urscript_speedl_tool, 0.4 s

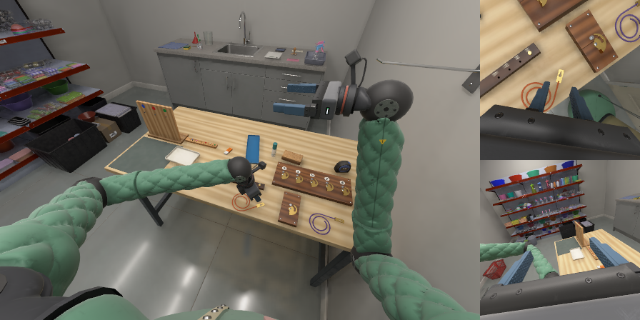R 118 215 445, -88 15 45, 45 -1 89, 110. L 66 652 443, 34 93 14, 39 0 -92, 40. Camera 753, 0 71 71, 100 0 0

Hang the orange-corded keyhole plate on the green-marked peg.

speedl(in_tool([0.000, -0.001, 0.000, 0.00, 0.00, 0.00]), a=5) # right
rq_move(0) # right
speedl(in_tool([0.000, 0.011, 0.041, -0.01, -0.01, 0.02]), a=5) # left
rq_move(162) # left
